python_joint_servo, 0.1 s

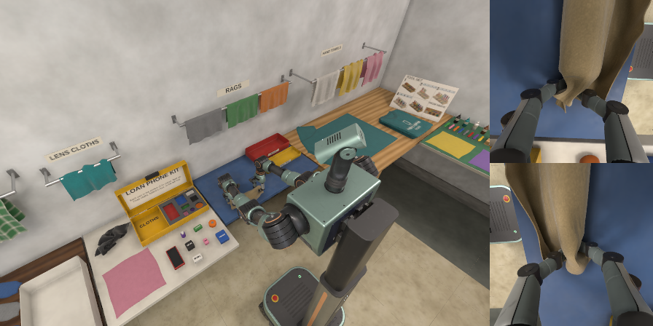R joints 39 -11 46 -2 -85 8, 603 -105 799, 0 11 -99, 100 -1 0, 21, tips 0 -12 147, 12 11 148, -12 40 147. L joints 44 -11 37 -1 -80 7, 617 98 798, 0 -12 -99, -100 1 0, 19, tips 0 12 144, 12 -8 147, -12 -40 146. Torso joints 763. Base. Camera -237 594 2072, 59 -42 -69, -60 -80 -3
right.servo_j([0.680, -0.193, 0.803, -0.042, -1.475, 0.138])
right.gripper.move(0.021)
right.move_thumb(0.000, -0.012, 0.147)
right.move_index(0.012, 0.011, 0.148)
right.move_middle(-0.012, 0.040, 0.147)
left.servo_j([0.771, -0.188, 0.642, -0.013, -1.403, 0.119])
left.gripper.move(0.019)
left.move_thumb(0.000, 0.012, 0.144)
left.move_index(0.012, -0.008, 0.147)
left.move_middle(-0.012, -0.040, 0.146)
torso.move(0.763)
base.move(0.000, 0.000, 0.000)

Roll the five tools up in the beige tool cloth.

right.servo_j([0.684, -0.191, 0.790, -0.039, -1.471, 0.136])
right.gripper.move(0.000)
right.move_thumb(0.000, 0.009, 0.136)
right.move_index(0.012, -0.007, 0.139)
right.move_middle(-0.012, 0.022, 0.144)
left.servo_j([0.774, -0.187, 0.632, -0.013, -1.400, 0.118])
left.gripper.move(0.000)
left.move_thumb(0.000, -0.006, 0.135)
left.move_index(0.012, 0.011, 0.138)
left.move_middle(-0.012, -0.024, 0.144)
